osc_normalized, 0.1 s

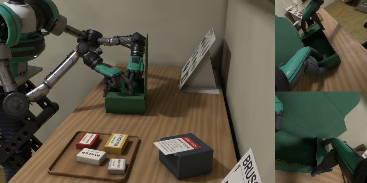R 490 -107 77, 22 -6 -97, 96 -16 23, 96, tips 15 -12 123, 23 106 124, 6 106 125, -10 40 66, -21 39 59. L 495 96 48, -16 1 -99, -13 99 3, 11, tips 16 -30 123, 23 -56 123, 7 -56 123, -10 -43 54, -22 -41 52. Base. Camera 770 -1414 533, -14 94 -32, 99 16 2

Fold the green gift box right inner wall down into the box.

[0.000, 0.000, 0.000, 0.000, 0.000, 0.000, -0.83, 0.000, 0.000, 0.000, 0.000, 0.000, 0.000, 0.000, 0.000, 0.000, 0.000, 0.000, 0.000, 0.000, 0.000, 0.000, 0.001, -0.004, -0.006, -0.028, 0.001, -0.002, 1.00, 0.001, 0.023, 0.005, 0.000, 0.000, 0.000, -0.004, -0.014, -0.003, 0.000, 0.000, 0.000, -0.001, 0.002, -0.007, 0.000, 0.000, 0.000]
